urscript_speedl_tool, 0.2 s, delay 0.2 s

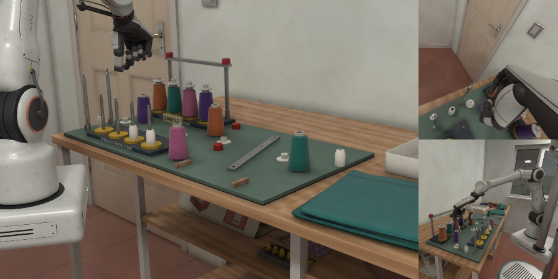R -274 280 1753, -11 99 5, 24 -2 97, 12, tips 24 43 154, 25 90 156, 9 62 105, -15 57 94, -30 56 85. Base. Camera 466, -1 28 96, 100 3 0

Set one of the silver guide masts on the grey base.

speedl(in_tool([0.002, 0.016, 0.033, 0.03, 0.01, -0.14]), a=5)
rq_move(233)
set_thumb([0.000, 0.000, 0.000])
set_index([0.000, 0.000, 0.000])
set_middle([0.000, 0.000, 0.000])
set_ring([0.000, 0.000, 0.000])
set_little([0.000, 0.000, 0.000])
set_base([0.000, 0.000, 0.00])
